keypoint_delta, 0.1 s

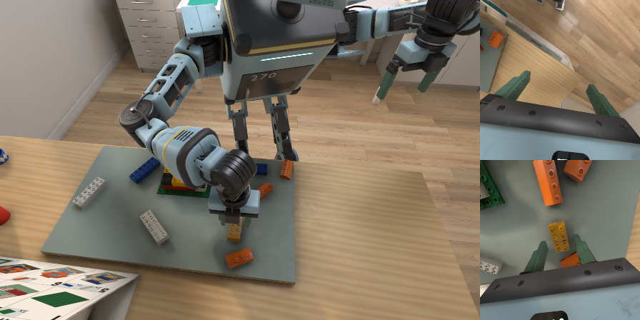R -14 619 303, 0 100 -1, 99 0 -11, 50. L 412 404 559, 0 100 0, 97 0 24, 110. Base. Camera 683, 0 77 63, 100 0 0

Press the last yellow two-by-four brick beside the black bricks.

R499503500501501500501501499 L500500500 B500500500
